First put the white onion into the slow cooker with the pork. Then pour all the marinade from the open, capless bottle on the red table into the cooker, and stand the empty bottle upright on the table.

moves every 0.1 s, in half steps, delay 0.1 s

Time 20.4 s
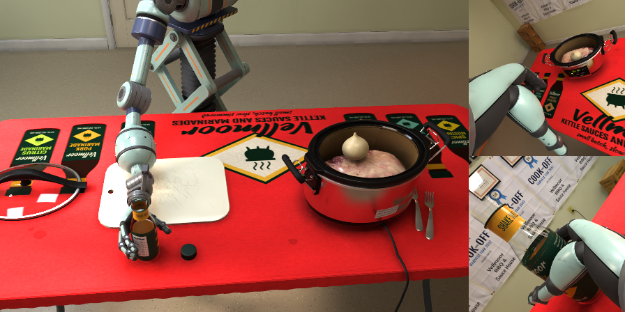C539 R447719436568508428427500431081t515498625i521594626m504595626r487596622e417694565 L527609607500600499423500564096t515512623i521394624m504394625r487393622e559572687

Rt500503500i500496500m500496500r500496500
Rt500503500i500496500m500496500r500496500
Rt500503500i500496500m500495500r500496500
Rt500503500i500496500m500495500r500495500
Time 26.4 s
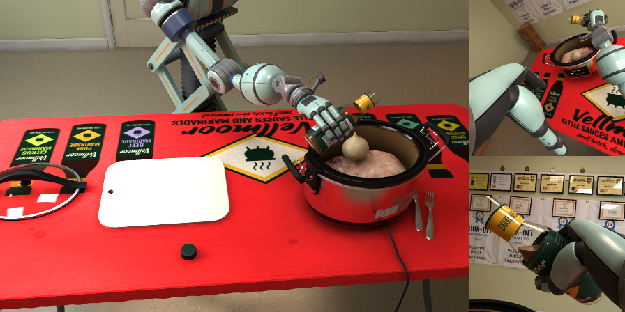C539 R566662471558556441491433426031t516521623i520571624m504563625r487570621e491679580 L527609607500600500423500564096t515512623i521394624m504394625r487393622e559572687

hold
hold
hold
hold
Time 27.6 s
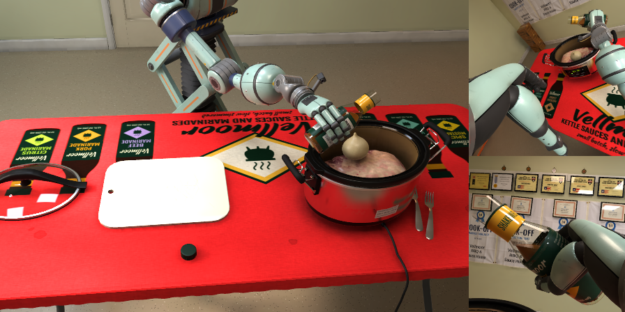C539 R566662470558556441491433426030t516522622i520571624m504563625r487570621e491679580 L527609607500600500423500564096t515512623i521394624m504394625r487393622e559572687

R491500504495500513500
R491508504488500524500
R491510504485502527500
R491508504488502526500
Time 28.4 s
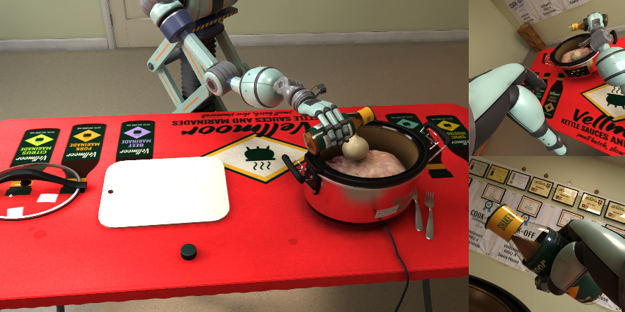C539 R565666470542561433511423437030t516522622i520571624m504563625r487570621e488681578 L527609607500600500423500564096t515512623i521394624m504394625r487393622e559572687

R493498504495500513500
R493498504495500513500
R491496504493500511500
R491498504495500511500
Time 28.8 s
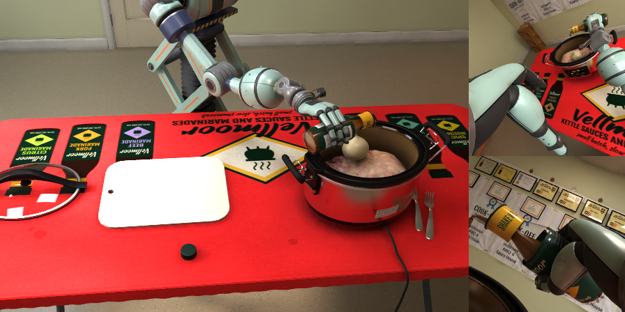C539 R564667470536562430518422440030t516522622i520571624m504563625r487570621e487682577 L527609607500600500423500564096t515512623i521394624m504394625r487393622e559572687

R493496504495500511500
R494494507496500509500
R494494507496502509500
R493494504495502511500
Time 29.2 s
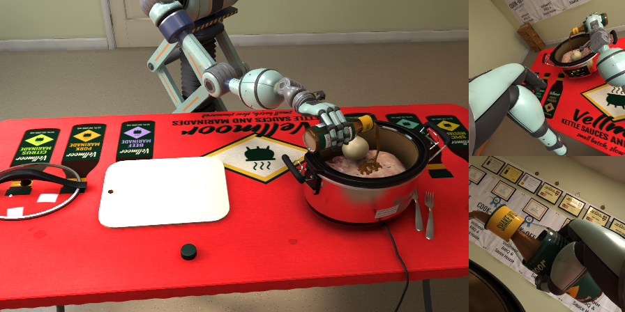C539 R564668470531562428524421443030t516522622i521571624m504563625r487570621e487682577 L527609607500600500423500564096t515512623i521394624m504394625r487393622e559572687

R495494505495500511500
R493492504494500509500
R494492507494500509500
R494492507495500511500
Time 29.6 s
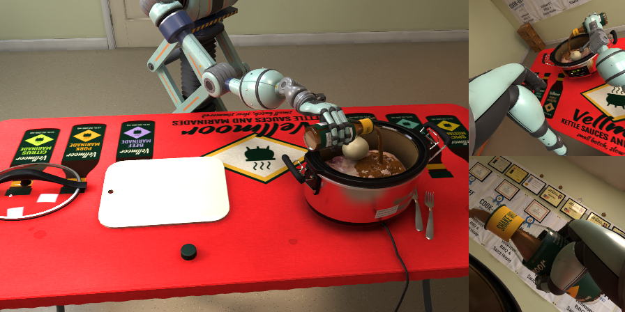C539 R564668470527560425530421447030t516522622i521571624m504563625r487570621e486682576 L527609607500600500423500564096t515512623i521394624m504394625r487393622e559572687

R495492505495500511500
R495490505496500509500
R498490508496500509500
R498490508496500509500
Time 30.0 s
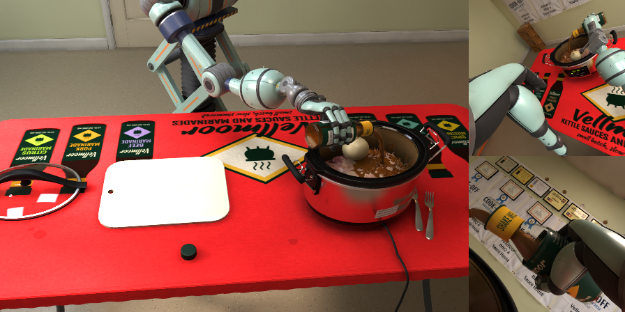C539 R565667470522560423536422450030t516522622i521571624m504563625r487570621e486681576 L527609607500600500423500564096t515512623i521394624m504394625r487393622e559572687

R498490508496500509500
R498490508496502509500
R498490508495502511500
R500492508495500511500
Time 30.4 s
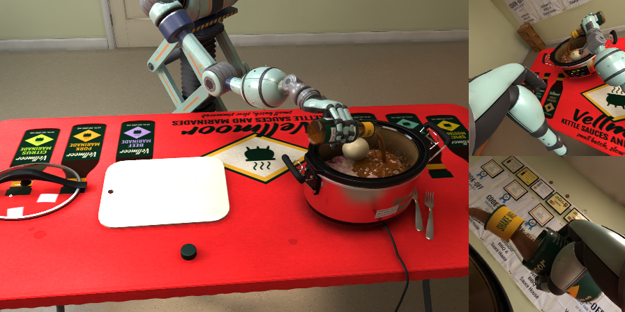C539 R566666471517558420542423452030t516522622i521571624m504563625r487570621e487680576 L527609607500600500423500564096t515512623i521394624m504394625r487393622e559572687

R498490508494500509500
R498490508494500509500
R500490508495500511500
R502490511495500511500
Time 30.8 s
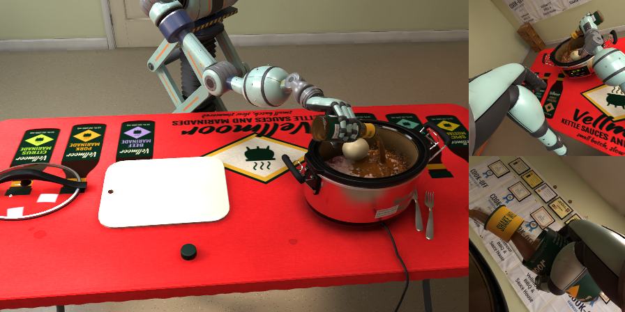C539 R567665471512556418549424456030t516522622i521571624m504563625r487570621e487679575 L527609607500600500423500564096t515512623i521394624m504394625r487393622e559572687

R504488511493500513500
R504488511492500515500
R504486511492500515500
R506484512492500515500
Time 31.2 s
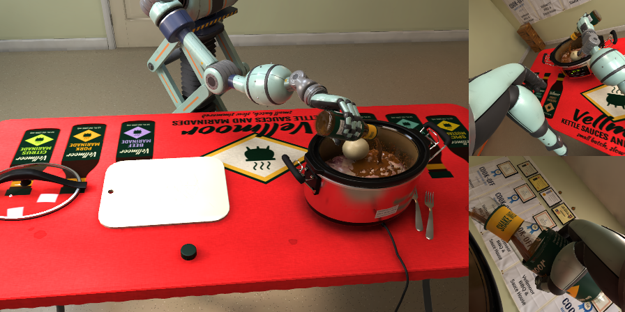C539 R569664472507552415556428460030t516522622i521571624m504563625r487570621e488678575 L527609607500600500423500564096t515512623i521394624m504394625r487393622e559572687

R507484512492500515500
R507484512492500517500
R505484513492500515500
R504482511493500513500
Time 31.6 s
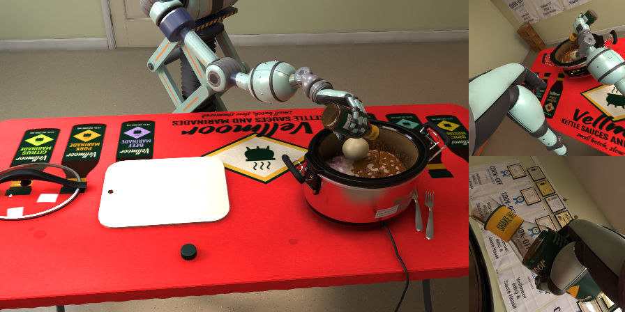C539 R572661474501547412565432464030t516522622i521571624m504563625r487570621e490675575 L527609607500600500423500564096t515512623i521394624m504394625r487393622e559572687

R502486511495500511500
R500486510496500509500
R498490508497500505500
hold
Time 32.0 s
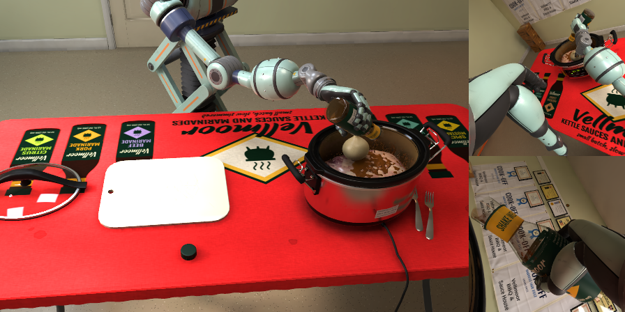C539 R573660474498544410569436467030t516522622i521571624m504563625r487570621e491673575 L527609607500600500423500564096t515512623i521394624m504394625r487393622e559572687

R492492506
R492492506500500500500
hold
hold
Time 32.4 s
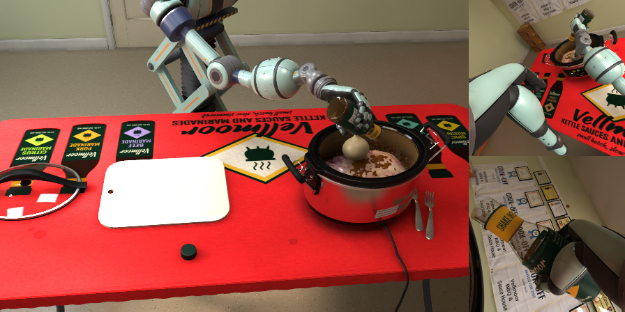C539 R573659474498544410570436467030t516522622i521571624m504563625r487570621e491673575 L527609607500600500423500564096t515512623i521394624m504394625r487393622e559572687

hold
hold
hold
hold
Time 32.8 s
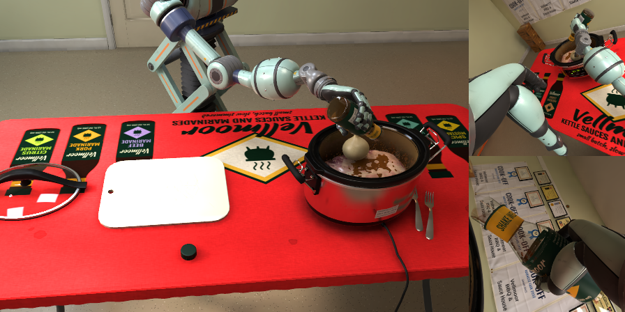C539 R573659474498544410570436467030t516522622i521571624m504563625r487570621e491673575 L527609607500600500423500564096t515512623i521394624m504394625r487393622e559572687

hold
hold
hold
hold
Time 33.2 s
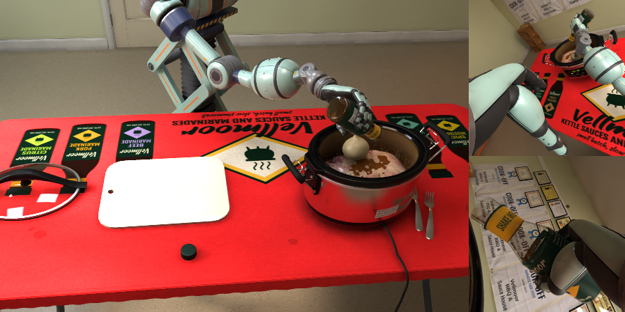C539 R573659474498544410570436467030t516522622i521571624m504563625r487570621e491673575 L527609607500600500423500564096t515512623i521394624m504394625r487393622e559572687

hold
hold
R484504500507500489500
R474512496511500478500
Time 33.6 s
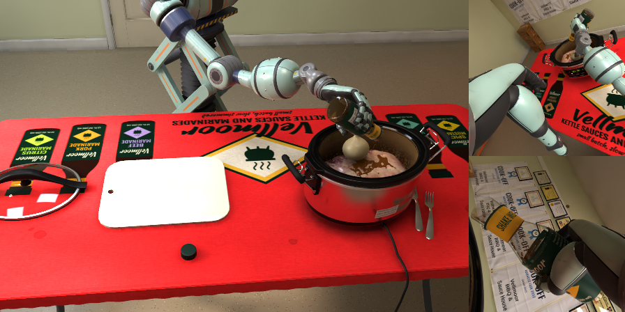C539 R573660474499545411568435466030t516522622i521571624m504563625r487570621e490674575 L527609607500600499423500564096t515512623i521394624m504394625r487393622e559572687

R467516492515500471500
R465516490518500465500
R465514490519502463500
R469512493519500463500
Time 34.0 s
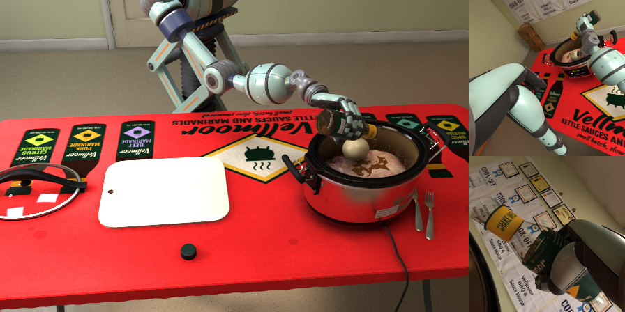C539 R567665471511555417551425457030t516522622i521571624m504563625r487570621e487679575 L527609607500600500423500564096t515512623i521394624m504394625r487393622e559572687

R472508496519500461500
R476506497519500463500e494494490
R484500498519500463500e490488481
R486494499519500463500e491484477
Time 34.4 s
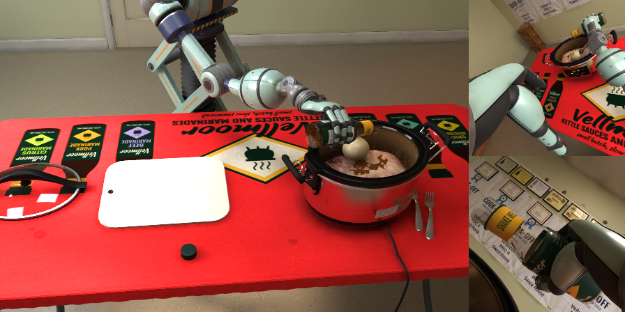C539 R565667470528561425529421446030t516522622i521571624m504563625r487570621e484681574 L527609607500600499423500564096t515512623i521394624m504394625r487393622e559572687

R489488502521500464500e493480478
R495484505519500463500e495478478
R491482502519498463500e489480475
R486484499517494463500e484486474
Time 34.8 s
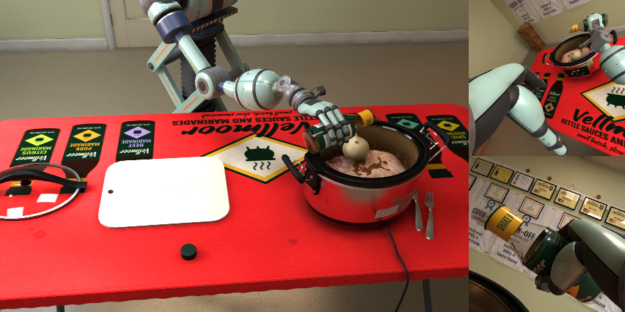C539 R565666470545561435508424435030t516522622i521571624m504563625r487570621e480681570 L527609607500600499423500564096t515512623i521394624m504394625r487393622e559572687

R465484492517496463500e480496481
R445486487519498463500
R434484485519500463500
R434486485517500463500
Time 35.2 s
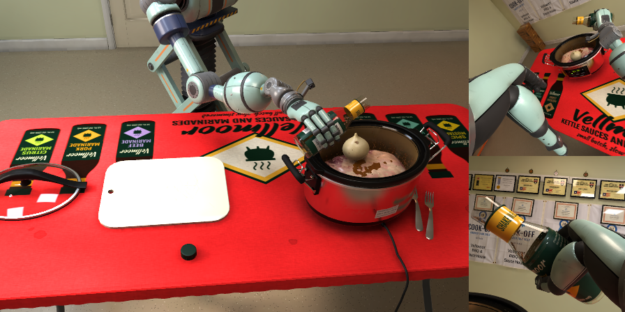C539 R556663468562554443490434426030t515522622i521571624m504563625r487570621e472685568 L527609607500600500423500564096t515512623i521394624m504394625r487393622e559572687

R432486484515502462500e493510504
R430486482517504461500
R430486482517504461500
R428486481515506462500
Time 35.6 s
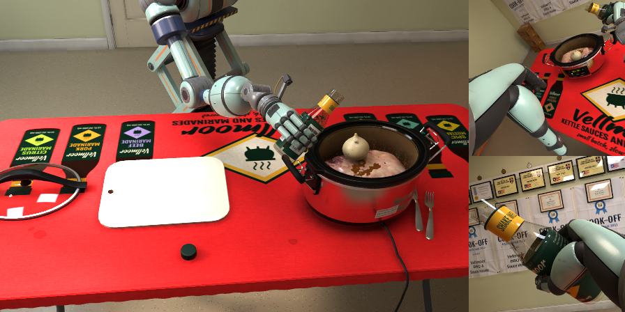C539 R543660464575541448471449419030t515522622i521571624m504563625r487570621e467690569 L527609607500600500423500564096t515512623i521394624m504394625r487393622e559572687

R422484482515506462500
R420484481517506463500
R419482479517506463500
R415484478517508463500
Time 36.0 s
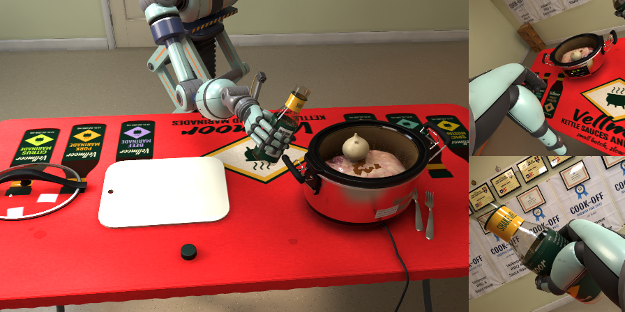C539 R527657459582525449456469416030t515522622i521571624m504563625r487570621e463693570 L527609607500600500423500564096t515512623i521394624m504394625r487393622e559572687

R407482476517508463500
R397480474516510465500e485494486
R390478470515510469500
R386484469513510472500
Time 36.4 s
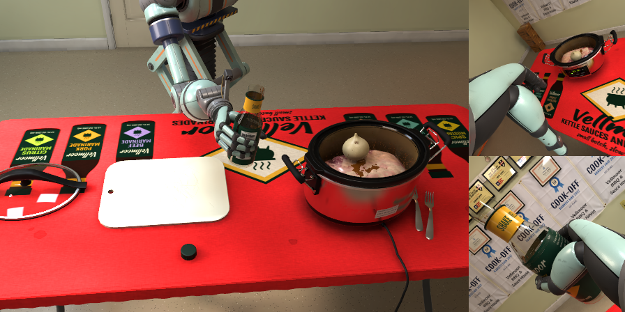C539 R506653453583509445446492416030t515522622i521571624m504563625r487570621e458694568 L527609607500600500423500564096t515512623i521394624m504394625r487393622e559572687

R384498471508512483500
R387518472503512495500
R395538474500510498500
R401558475500510500500
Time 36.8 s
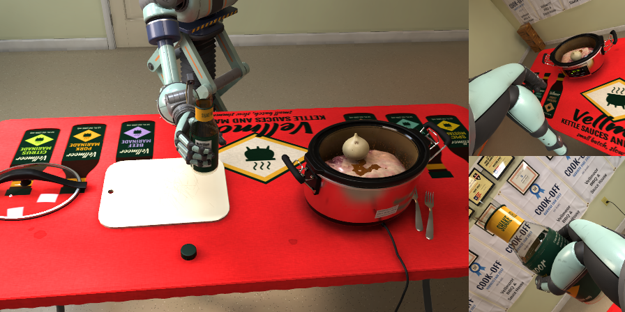C539 R482656446579504439439500421030t515522622i521571624m504563625r487570621e447696567 L527609607500600499423500564096t515512623i521394624m504394625r487393622e559572687

R415578478500510500500
R426588481500512500500
R436596485500512500500
R439600488502510500500
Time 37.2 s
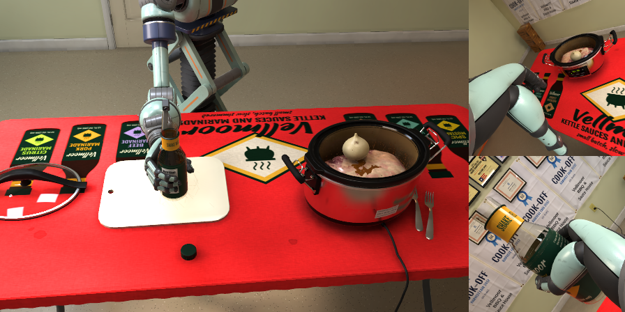C539 R466675441574504433433500426030t515522622i521571624m504563625r487570621e438700570 L527609607500600499423500564096t515512623i521394624m504394625r487393622e559572687

R440600486502510500500
R438598486500510500500
R440600486500508500500
R445598489500506502500
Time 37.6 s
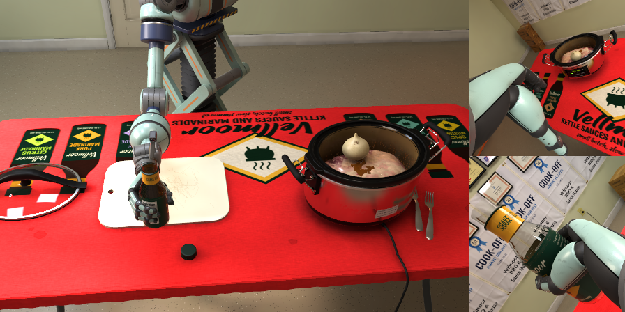C539 R453697437570504428428500430030t515522622i521571624m504563625r487570621e430702571 L527609607500600499423500564096t515512623i521394624m504394625r487393622e559572687

R461588493t505535489m500489496
R476574498
R485556503
R494540507
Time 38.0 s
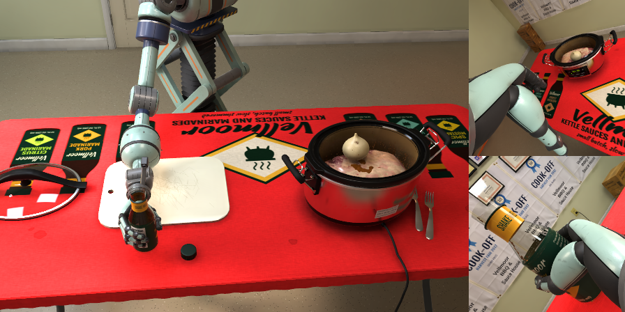C539 R447714436568504427427499431030t516522622i520571624m504563625r487570621e423698568 L527609607500600500423500564096t515512623i521394624m504394625r487393622e559572687

R499524506
R499514506
hold
R501498506
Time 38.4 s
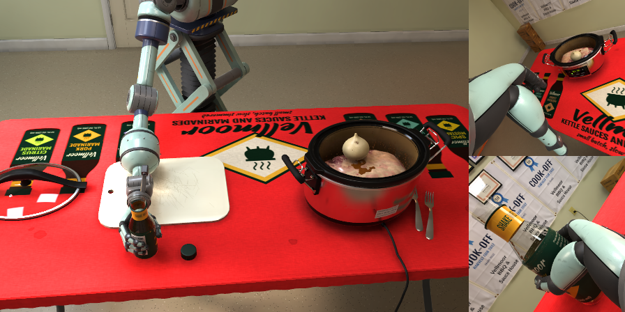C539 R447719436568504427427499432030t516522622i520571624m504563625r487570621e423697567 L527609607500600499423500564096t515512623i521394624m504394625r487393622e559572687

hold
hold
hold
hold
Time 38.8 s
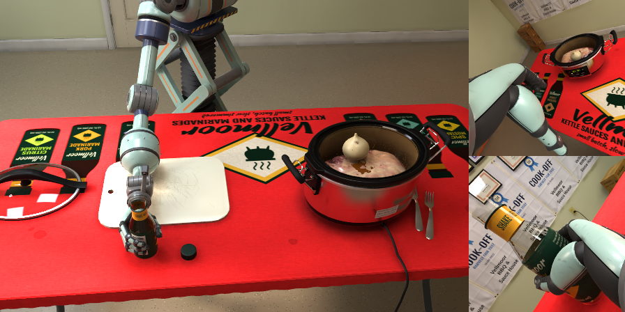C539 R447719436568505427427499432030t517522622i520571624m504563625r487570621e424697567 L527609607500600499423500564096t515512623i521394624m504394625r487393622e559572687

Rt502536489
R499498506500500498500t501526493i500486497m501493497r501496499
R496496507t500508499i500496500m500498500r500499500
Rt501500500i500500501m499500500r500501500
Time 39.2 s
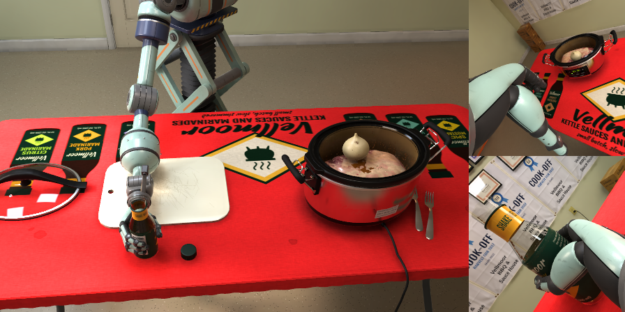C539 R447719436568504427427500432032t516521622i521572624m504563625r487570622e423697567 L527609607500600499423500564096t515512623i521394624m504394625r487393622e559572687

Rt501500500i500501500m499500500
R499496506t500501500m500501500r500501500
Rt500501500r500501500
R499494506t500499500i500502500m500504499r500503500
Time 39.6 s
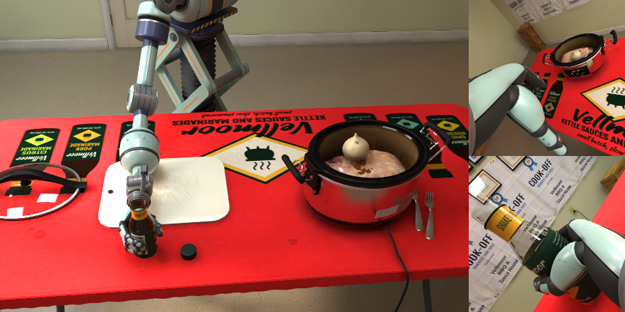C539 R447719436568504427427500432036t516518623i521574624m504565625r487571622e423697567 L527609607500600499423500564096t515512623i521394624m504394625r487393622e559572687

Rt500494501i500508501m500510500r500509500
Rt499488501i500515501m500516500r500512500
Rt499483501i500515501m501518500r500513500
Ri500512501m501517500r500512500
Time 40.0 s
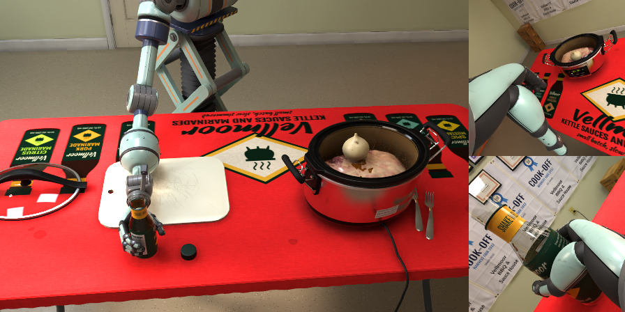C539 R447718436568504427427500432062t515507624i521588625m504580625r487583622e423697567 L527609607500600499423500564096t515512623i521394624m504394625r487393622e559572687

Rt500490500i500510500m500514500r500511500
Rt500491500i500510500m500512500r500511500
Rt500490500i500510499m500511500r500511500
R496494507t500491499i500508499m500511500r501509500
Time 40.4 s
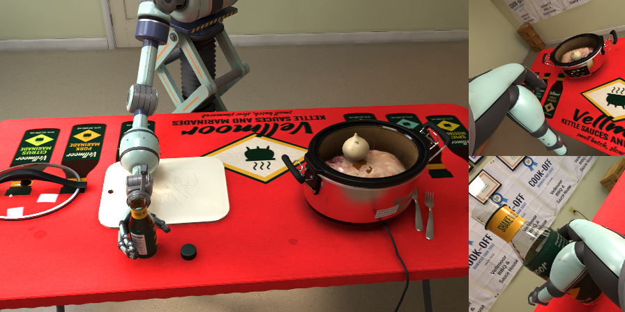C539 R447718436568504427427500432091t515493624i521601625m504597625r487598622e423697567 L527609607500600499423500564096t515512623i521394624m504394625r487393622e559572687

R491494512m500509500r501508500
R482496523r500506500
R472494532
R463492543
